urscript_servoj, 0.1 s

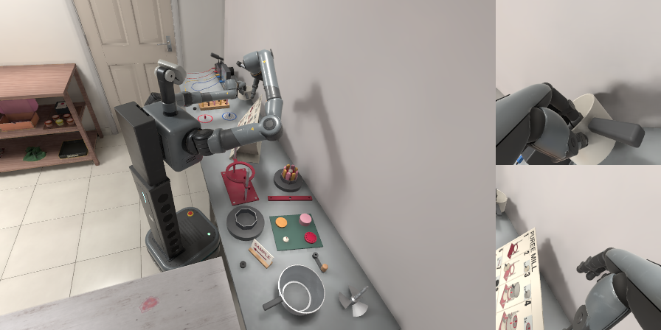R joints 97 70 -50 97 -96 98 -132, 518 -121 410, 0 0 -100, 100 0 0, 96, tips 17 -13 122, 29 106 123, 6 107 125, -18 107 121. L joints 57 38 -45 53 12 -45 62, 849 342 120, 40 15 -91, -85 -32 -42, 0, tips 17 -41 122, 24 -57 124, 6 -54 124, -14 -61 121. Torso joints 627. Base. Camera -412 -922 1023, 54 49 -68, 72 -69 8
servoj([1.6947, 1.2235, -0.8654, 1.6937, -1.6700, 1.7099, -2.3029]) # right
rq_move(0) # right
set_thumb([0.017, -0.013, 0.122]) # right
set_index([0.029, 0.106, 0.123]) # right
set_middle([0.006, 0.107, 0.125]) # right
set_ring([-0.018, 0.107, 0.121]) # right
servoj([1.0003, 0.6710, -0.7879, 0.9258, 0.2156, -0.7902, 1.0867]) # left
rq_move(255) # left
set_thumb([0.017, -0.041, 0.122]) # left
set_index([0.024, -0.057, 0.124]) # left
set_middle([0.006, -0.054, 0.124]) # left
set_ring([-0.014, -0.061, 0.121]) # left
set_torso([0.627])
set_base([0.000, 0.000, 0.0000])

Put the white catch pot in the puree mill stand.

servoj([1.6948, 1.2251, -0.8645, 1.6959, -1.6692, 1.7104, -2.3019]) # right
servoj([0.9996, 0.6761, -0.7841, 0.9371, 0.2137, -0.7958, 1.0863]) # left
set_thumb([0.023, -0.075, 0.103]) # left
set_index([0.022, -0.036, 0.114]) # left
set_middle([0.006, -0.041, 0.117]) # left
set_ring([-0.014, -0.057, 0.120]) # left
set_base([0.000, 0.000, -0.0003])
